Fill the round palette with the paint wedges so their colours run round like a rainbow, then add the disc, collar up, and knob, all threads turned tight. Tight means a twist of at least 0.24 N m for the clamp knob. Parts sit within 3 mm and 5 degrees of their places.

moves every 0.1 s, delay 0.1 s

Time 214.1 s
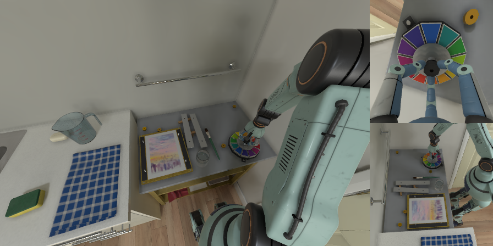C551 R589660343500600500485500599027t500478647i519511646m482510646e565527297

R498499500501556500500
R499499501501554500500
R499500501501555500500
R499500501500555500500
R499499501500554501500i481486488
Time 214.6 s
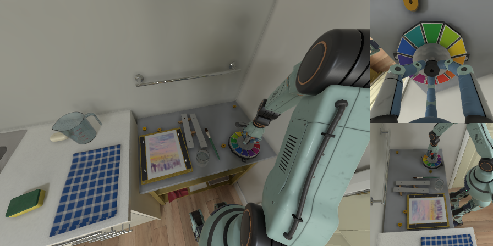C551 R589660343500600500576500564027t500479646i519512646m482510646e566527297

R500499501501554501500
R500500501501554500500
R500499501500553500500
R500499501500554500500
R500500501500555500500
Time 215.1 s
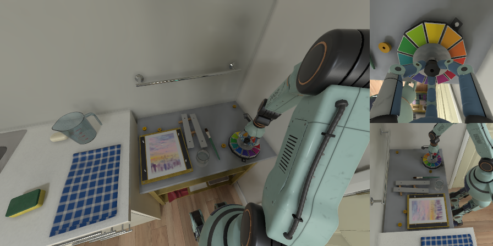C551 R589660342499600499596500471027t500479646i519511646m482511646e566527297

R500499501500555500500
R500499501500553500500
R500500500500553499500
R500500500500554499500
R500499500500554500500
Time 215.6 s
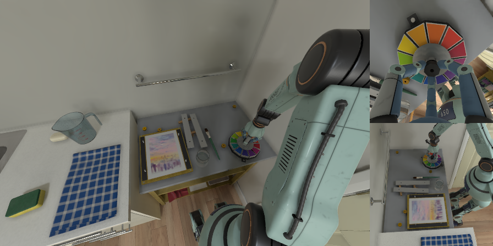C551 R589660343500600500526500403027t500479646i519511646m482511645e566528297

R501499500500550500500
R501500499500531500500
R500500499500511500500
hold
R500499499500500500500
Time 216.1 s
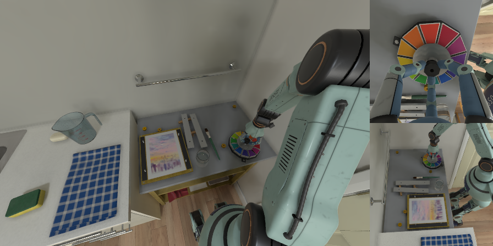C551 R589660343500600500468500405027t500479646i520511646m482511645e566528297

Rt500511495i487490493m512494494
R500500499500498500500t500504498i495497498m504498498
R500500499500496500500t500499500i501501500m499500500
R500499500500489500500t500497500i503502500m498502500
R500500500500481500500t500496500i504502500m496503500
R500500500500467500500t500488499i511506500m489507500
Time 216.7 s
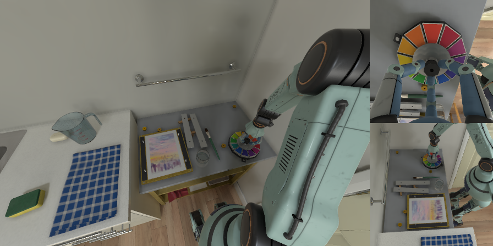C551 R589660343500600500480500402032t500476647i521513646m480511646e566527297

R500500500500454500500t500490500i508504501m489507501
R500500500500448500500i506503500m493504501
R500500500500448500500
R500500500500449499500
R500500500500449499500
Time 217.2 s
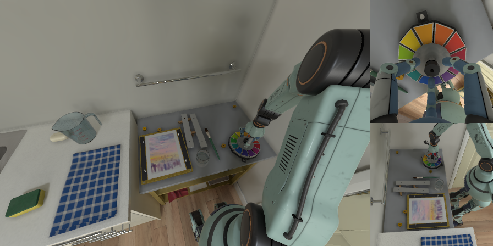C551 R589660343500600500561500421053t500466647i530517646m470517647e566527297

R500500500500447500500
R500500500500448500500
R500500500500447500500
R500500500500447500500
R500500500500448500500
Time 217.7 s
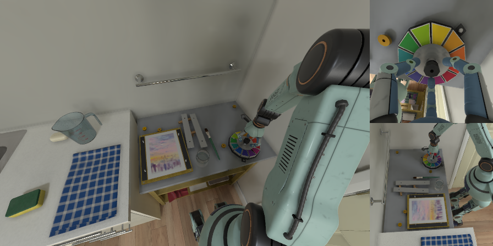C551 R589660343500600500600500507053t500466647i530517646m470517647e566527297

R500500500500448499500
R500500500500448499500
R500500500499448500500
R501500500499448500500
R501500500500447500500
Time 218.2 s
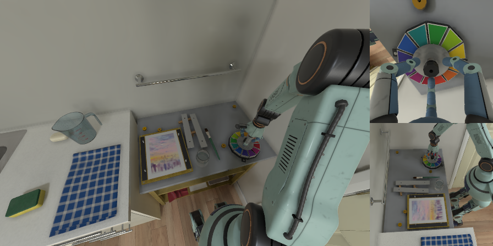C551 R589660343500600500551500586053t500466647i530517646m470517647e566527297

R500500500500447500500
R499500500500447500500
R499500500500447500500
R500500500500448499500
R500500500500447499500
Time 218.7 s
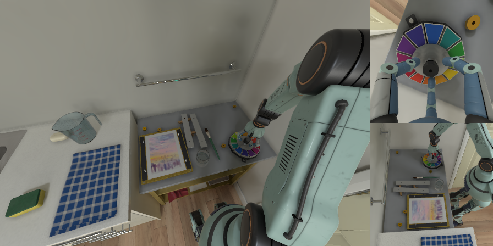C551 R589660343500600500456500590053t500466647i530517646m470517647e566527297

R500500500500448500500
R500500500500448500500
R500500500500448500500
R500500500500448499500
R500500500500451499500
